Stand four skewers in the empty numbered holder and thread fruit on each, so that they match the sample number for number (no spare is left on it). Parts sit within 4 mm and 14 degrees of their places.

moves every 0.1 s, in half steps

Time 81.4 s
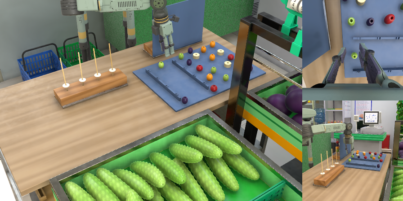C537 R513707622517598504548496413037e412652623

R493500492505566489500e465518504
R493500492506564487500
R492502490508560488500
R490502489507550490500
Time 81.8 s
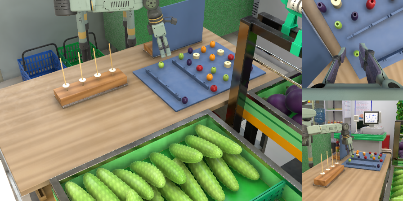C537 R511707620526597498504497400037e405653625

R482508483506534492500
R476512476502516496500
R481512480
R489506491
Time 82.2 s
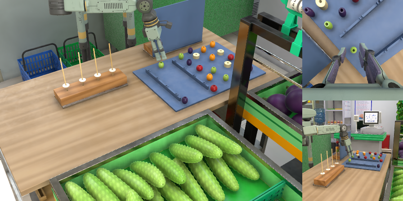C537 R507709616529596496487500401037e400654627

hold
R498502499
hold
hold
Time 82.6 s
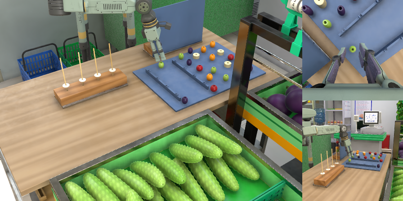C537 R507709615529596496488500401037e399654627

hold
R500516500
R497534501
R497544501
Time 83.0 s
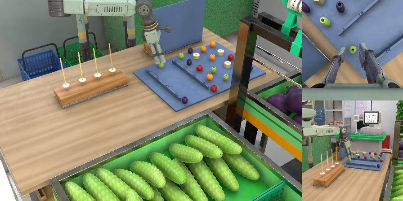C537 R506714616529596496488500401037e399656627

R500538500
R500526500
R500518500500500500482
R500510500
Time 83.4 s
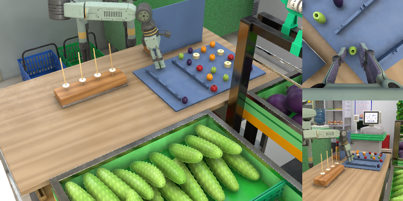C537 R506719616529596496488500401034e399658626

R500508500
hold
hold
hold
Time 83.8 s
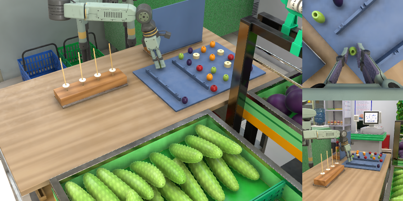C537 R506720616529596496488500401022e399659626

hold
R500476500
R498446499
R492410494
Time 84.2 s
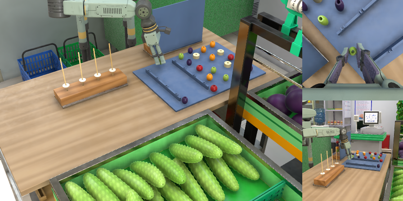C537 R506713616529596496488500401021e399656627

R481386489500502500500
R462378478502506501500
R444384470502508501500e470496517
R425400457500510500500e462512516
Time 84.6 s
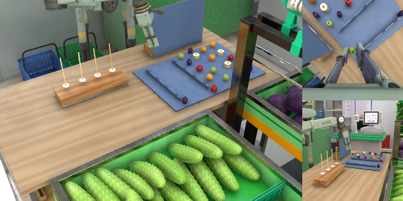C537 R497688611529596495484500401021e394650631

R410414447500514500500
R400432445502514501500
R393446442502514501500
R386460437501514503500
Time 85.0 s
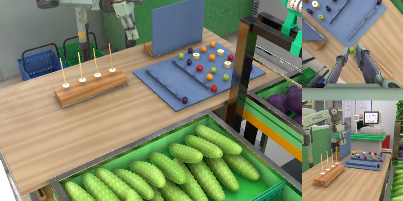C537 R475674599528596493474500404021e384650638

R383470433499514502500
R384478436499514502500e460496539
R381484434500514500500e463496538
R381490434500514500500
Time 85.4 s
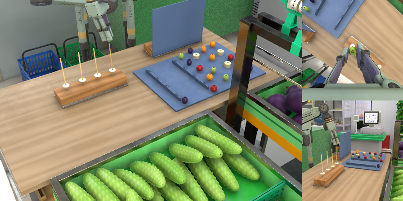C537 R450669585528596490464501407021e375650646

R379494433499514502500
R379498433499514502500
R381500434499512502500
R384502436499510502500
